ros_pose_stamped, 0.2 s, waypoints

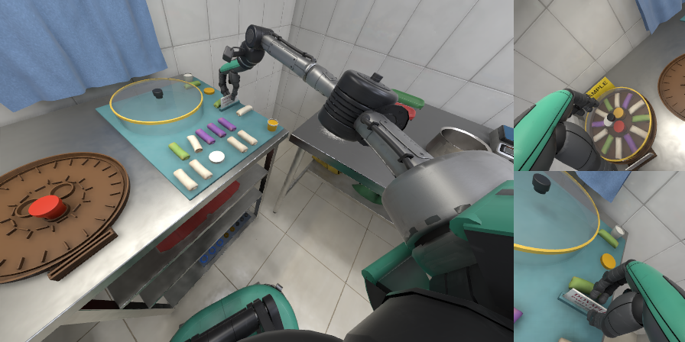R 769 -243 56, -1 0 -100, 91 41 0, 15, tips 15 32 124, 24 61 126, 6 62 125, -10 40 66, -21 39 60. L 337 480 299, 0 1 -100, -94 -33 0, 96, tips 15 12 123, 21 -106 124, 4 -106 125, -13 -107 122, -28 -104 102. Base. Head -26 38. Camera 182 -38 385, 53 -34 -78, -43 -90 11
right_pose: {position: {x: 0.7687, y: -0.2430, z: 0.0558}, orientation: {x: -0.542, y: -0.840, z: 0.001, w: 0.003}}
right_gripper: {position: 0.0146}
right_thumb: {thumb_x: 0.0151, thumb_y: 0.0319, thumb_z: 0.1244}
right_index: {index_x: 0.0239, index_y: 0.0611, index_z: 0.1257}
right_middle: {middle_x: 0.0062, middle_y: 0.0619, middle_z: 0.1252}
right_ring: {ring_x: -0.0098, ring_y: 0.0402, ring_z: 0.0661}
right_little: {little_x: -0.0210, little_y: 0.0395, little_z: 0.0596}
left_pose: {position: {x: 0.3372, y: 0.4801, z: 0.2986}, orientation: {x: -0.817, y: 0.577, z: 0.001, w: 0.002}}
left_gripper: {position: 0.0960}
left_thumb: {thumb_x: 0.0151, thumb_y: 0.0120, thumb_z: 0.1231}
left_index: {index_x: 0.0211, index_y: -0.1057, index_z: 0.1242}
left_middle: {middle_x: 0.0040, middle_y: -0.1062, middle_z: 0.1253}
left_ring: {ring_x: -0.0125, ring_y: -0.1069, ring_z: 0.1215}
left_little: {little_x: -0.0281, little_y: -0.1044, little_z: 0.1022}
base: {forward: 0.0000, left: 0.0000, turn_left: 0.000}
head: {pan: -0.454, tilt: 0.672}

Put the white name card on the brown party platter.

right_pose: {position: {x: 0.7690, y: -0.2429, z: 0.0503}, orientation: {x: -0.542, y: -0.840, z: 0.000, w: 0.003}}
right_gripper: {position: 0.0046}
right_thumb: {thumb_x: 0.0150, thumb_y: 0.0363, thumb_z: 0.1244}
right_index: {index_x: 0.0239, index_y: 0.0560, index_z: 0.1256}
right_middle: {middle_x: 0.0063, middle_y: 0.0575, middle_z: 0.1252}
right_ring: {ring_x: -0.0098, ring_y: 0.0400, ring_z: 0.0658}
right_little: {little_x: -0.0207, little_y: 0.0395, little_z: 0.0598}
left_pose: {position: {x: 0.3371, y: 0.4800, z: 0.2987}, orientation: {x: -0.817, y: 0.577, z: 0.001, w: 0.002}}
base: {forward: -0.0001, left: 0.0000, turn_left: 0.000}
